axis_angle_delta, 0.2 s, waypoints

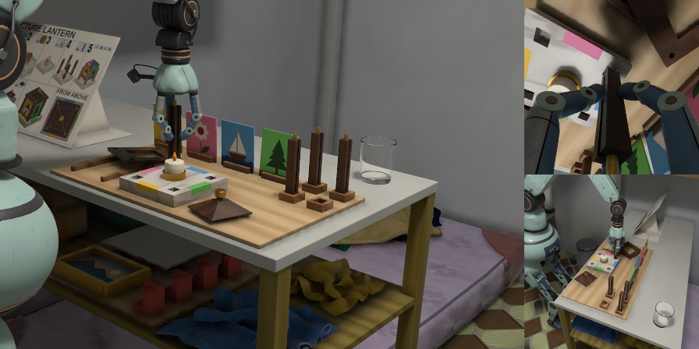R 466 65 890, 1 1 -100, 100 -2 1, 18, tips 0 -16 146, 16 9 146, -14 8 147. Base. Camera -636 -1018 1298, 76 58 -30, 62 -78 4

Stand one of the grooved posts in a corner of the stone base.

position: 0.0 0.0 -0.7; rotation: -0.71 0.28 -0.65 0.9; gripper: 0.2; thumb: 0.0 0.5 -0.2; index: -1.0 -0.4 -0.4; middle: 1.1 -0.5 -0.5
